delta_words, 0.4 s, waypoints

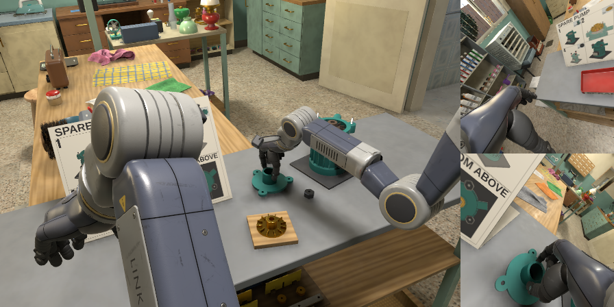R 89 617 875, 0 100 -1, -41 1 91, 23, tips 15 21 124, 15 73 125, 6 45 63, -10 42 56, -22 42 51. L -164 338 307, 0 100 0, 89 0 -45, 96, tips 15 12 123, 21 -106 124, 4 -106 125, -13 -107 122, -28 -104 102. Base. Camera 667, -2 53 85, 100 4 0

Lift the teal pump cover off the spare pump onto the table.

R down 10 tipaway 1 open 1t500498500i500502500m500500500r500500500l500500500 L right 0 tipaway 0 B500500500
